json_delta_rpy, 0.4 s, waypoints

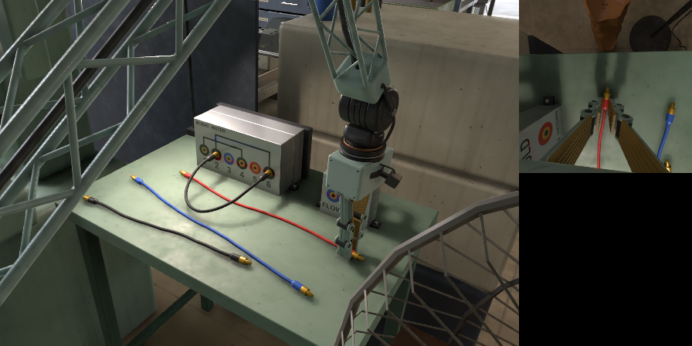R 816 -103 25, 0 0 -100, -99 16 0, 14. Base. Camera 55 -376 675, 71 48 -51, 57 -82 1

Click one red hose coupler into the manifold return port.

{"arm": {"position": {"x": -9.0, "y": -38.9, "z": 68.9}, "rotation": {"roll": -0.1, "pitch": -0.2, "yaw": 19.7}, "grip": 0.00}, "base": {"forward": 0.7, "left": 0.0, "turn_left": 0.0}}
